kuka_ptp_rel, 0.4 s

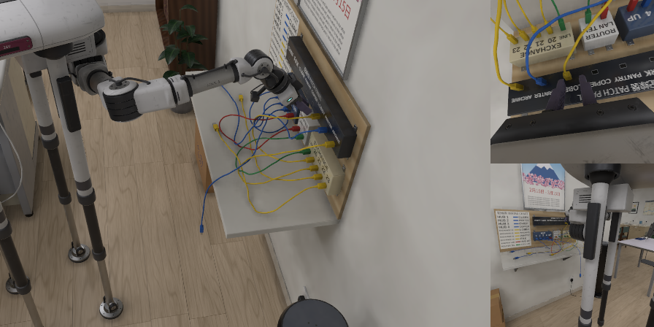R joints 102 107 -82 89 96 -54 15, 694 -503 1088, 66 -27 -70, 39 92 1, 27. Torso joints 598. Base. Camera -211 -1331 1988, 47 55 -69, 81 -58 8

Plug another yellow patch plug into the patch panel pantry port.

PTP_REL {A1 0.86, A2 1.28, A3 2.66, A4 9.72, A5 1.96, A6 0.36, A7 1.14}
